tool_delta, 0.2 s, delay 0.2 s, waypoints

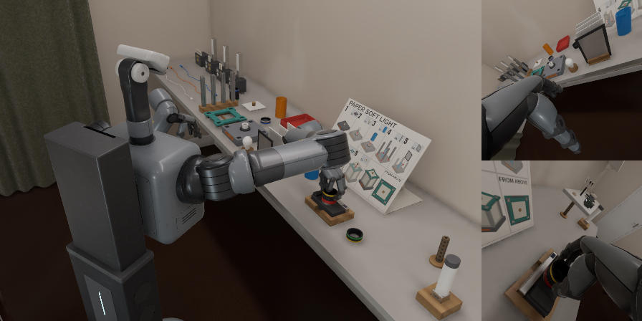R 312 819 1171, 0 100 -1, 60 0 -80, 44, tips 13 17 123, 26 77 124, 6 77 124, -14 43 57. L -206 731 1388, 0 100 0, -55 0 -84, 96, tips 17 13 122, 29 -106 123, 6 -107 125, -18 -107 121. Base. Camera 902, 0 51 86, 100 0 0

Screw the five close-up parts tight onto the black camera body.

R503501492500500487505t499497500i500503500m500503500r500500500 L501499500500500500500
